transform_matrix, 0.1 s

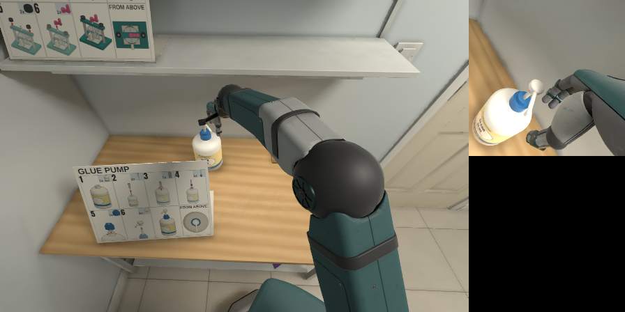R 436 592 269, 4 8 -100, 56 82 9, 52, tips 15 13 124, 21 81 125, 4 80 125. Base. Head 34 50. Camera 4 216 779, 53 36 -77, 56 -83 0
matrix: -0.827 0.561 0.042 0.436 0.562 0.823 0.076 0.592 0.008 0.086 -0.996 0.269; gripper: 0.052; thumb: 0.015 0.013 0.124; index: 0.021 0.081 0.125; middle: 0.004 0.080 0.125
base: 0.000 0.000 0.000
head: 0.593 0.875

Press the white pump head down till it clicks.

matrix: -0.724 0.686 -0.069 0.432 0.678 0.727 0.108 0.585 0.124 0.032 -0.992 0.260; index: 0.021 0.080 0.125
head: 0.590 0.873
